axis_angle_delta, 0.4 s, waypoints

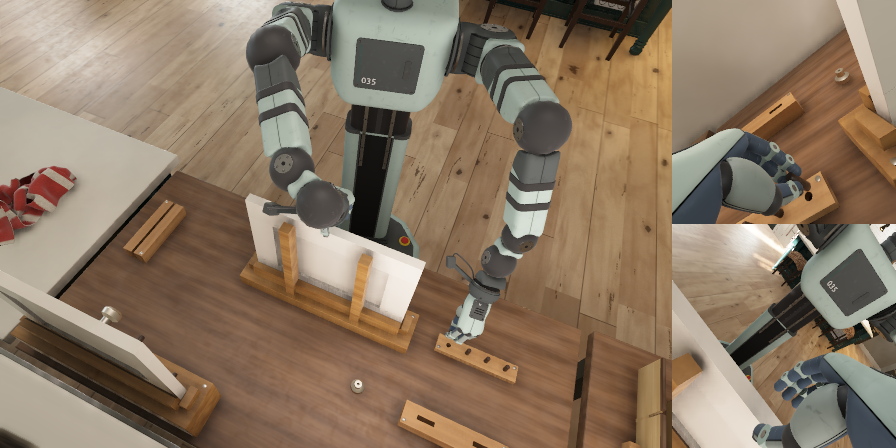R 504 -61 338, 0 -1 -100, -98 18 0, 37, tips 12 15 104, 18 64 106, 4 64 105, -10 64 102. L 567 239 74, 2 -20 -98, -100 8 -3, 0, tips 12 -34 104, 20 -48 105, 5 -43 104, -8 -35 48. Base. Camera 982 3 1007, -58 -6 -81, -16 99 4

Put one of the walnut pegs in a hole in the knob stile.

right position: 0.0 0.1 0.0; gripper: 3.7; thumb: 0.0 -0.1 0.0; index: 0.0 0.0 0.0; middle: 0.0 0.0 0.0; ring: 0.0 0.0 0.0
left position: -3.5 -4.6 3.2; rotation: -0.80 0.12 0.58 31.7; thumb: 0.2 -0.9 -0.4; index: -0.2 0.9 -0.3; middle: 0.0 0.1 0.0; ring: 0.0 0.0 0.0
base: 0.0 0.0 0.0
